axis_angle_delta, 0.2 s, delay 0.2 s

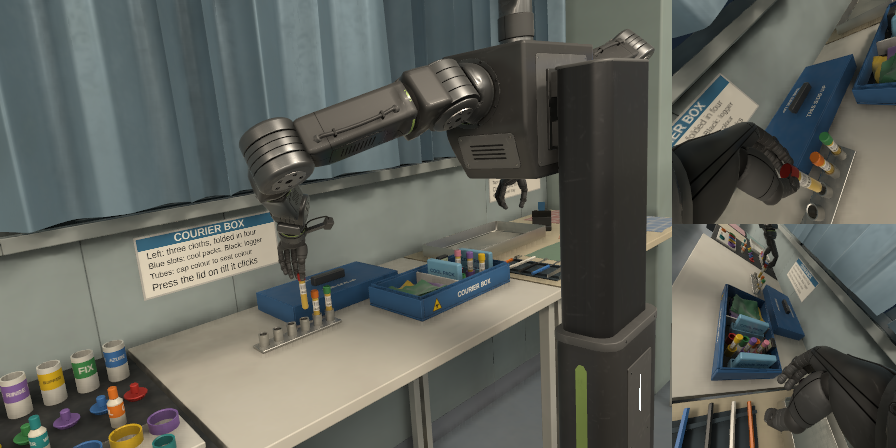R 302 -397 205, 0 1 -100, 70 72 0, 32, tips 13 17 105, 18 62 105, 4 62 105, -11 62 102, -23 63 92. L 466 269 147, 0 0 -100, -87 50 0, 12, tips 13 -26 104, 18 -51 105, 3 -49 105, -11 -45 102, -23 -46 92. Base. Camera -464 921 473, 76 -63 -19, -65 -75 -10

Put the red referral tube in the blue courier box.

right position: 0.0 0.0 0.0; gripper: 3.2; thumb: 0.0 0.0 0.0; index: 0.0 0.0 0.0; middle: 0.0 0.0 0.0; ring: 0.0 0.0 0.0; little: 0.0 0.0 0.0
left position: -3.5 -4.6 4.3; rotation: 0.01 -0.03 -1.00 2.5; gripper: 0.0; thumb: 0.0 -1.1 -0.3; index: -0.1 0.7 -0.2; middle: 0.0 0.4 -0.1; ring: 0.0 0.0 0.0; little: 0.0 0.0 0.0
base: 0.0 0.0 0.0
